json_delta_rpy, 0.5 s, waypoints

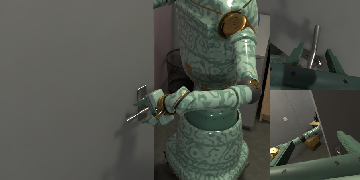R 473 31 1326, -4 100 -7, 99 3 -10, 110. L 581 386 1033, 36 -71 -60, 16 -59 79, 56. Camera 1088 1482 2009, -33 -74 -59, -91 42 -3

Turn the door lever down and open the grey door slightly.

{"right": {"position": {"x": -0.4, "y": 0.3, "z": 0.2}}, "left": {"position": {"x": -34.2, "y": 69.6, "z": 58.9}, "rotation": {"roll": 0.0, "pitch": -0.1, "yaw": -0.2}}}
